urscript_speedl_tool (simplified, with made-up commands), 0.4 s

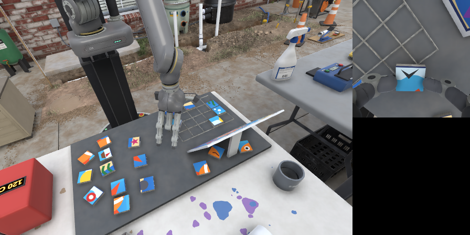R -49 527 523, -1 100 -1, -26 -1 -97, 39, tips 0 -34 158, 30 119 162, 0 28 161, -30 115 164. Base. Camera 590, -6 69 73, 100 8 0

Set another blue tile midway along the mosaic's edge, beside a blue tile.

speedl(in_tool([0.217, -0.104, 0.026, 0.02, 0.00, 1.49]), a=5)
rq_move(214)
set_thumb([0.000, 0.000, 0.000])
set_index([0.000, 0.000, 0.000])
set_middle([0.000, 0.000, 0.000])
set_ring([0.000, 0.000, 0.000])
set_base([0.000, 0.000, 0.000])
